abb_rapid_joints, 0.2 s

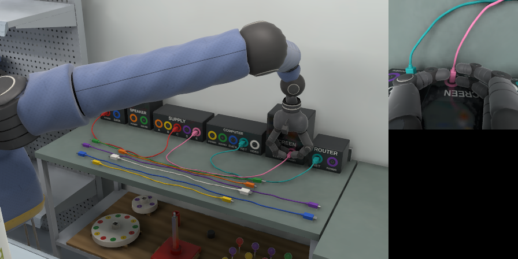R joints 108 43 -127 78 -64 16 22, 907 -466 38, 7 2 -100, -22 97 0, 11, tips 0 -18 158, 15 14 159, -15 16 159. Torso joints 674. Base. Camera -398 -1181 824, 68 59 -42, 65 -76 -2
MoveAbsJ [108.1,43.2,-127.0,77.9,-64.5,16.0,22.0], vmax, fine, tool0;
g_MoveTo 10.7;
Set_thumb [0.0,-18.2,158.3];
Set_index [15.2,14.4,159.0];
Set_middle [-15.2,15.7,158.8];
Set_torso [674.4];
Set_base [0.0,0.0,0.0];

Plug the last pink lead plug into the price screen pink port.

MoveAbsJ [108.5,43.3,-126.8,78.1,-64.8,16.1,22.0], vmax, fine, tool0;
g_MoveTo 26.3;
Set_thumb [0.0,-25.4,159.1];
Set_index [15.2,22.4,160.0];
Set_middle [-15.2,23.9,159.6];
Set_base [-0.1,0.0,0.0];
